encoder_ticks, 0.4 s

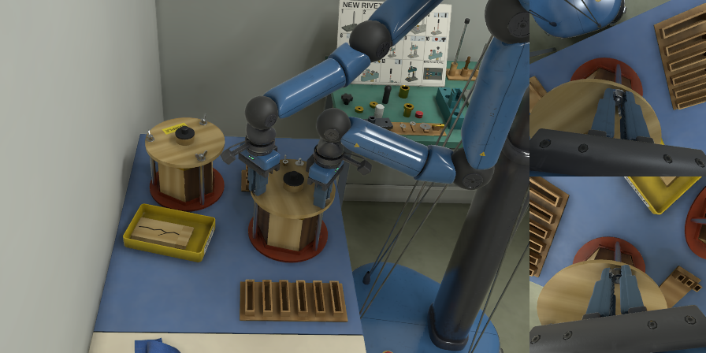R joints -41 50 28 0 -79 171, 540 178 186, 0 -1 -100, 76 -64 0, 13. L joints -3 -8 116 1 -108 -21, 380 196 185, 0 -1 -100, 41 91 -1, 14. Torso joints 828. Base. Camera 448 1275 1149, 5 -76 -64, -99 -11 5
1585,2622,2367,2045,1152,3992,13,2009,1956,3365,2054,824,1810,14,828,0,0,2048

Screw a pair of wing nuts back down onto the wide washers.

1585,2621,2370,2045,1150,3992,24,2002,1952,3369,2045,822,1796,0,828,0,0,2048
